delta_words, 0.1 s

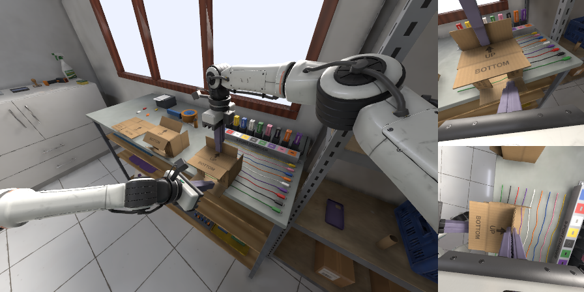R 2 356 446, 0 100 0, 56 0 83, 2. L -32 444 337, 54 62 56, 72 0 -70, 0. Base. Head -7 38. Camera 479, 0 61 79, 100 0 0

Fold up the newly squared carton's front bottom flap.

R down 8 near 1 tipaway 0 close 2 L left 32 down 4 near 18 tipnear 1 cw 1 B500500500
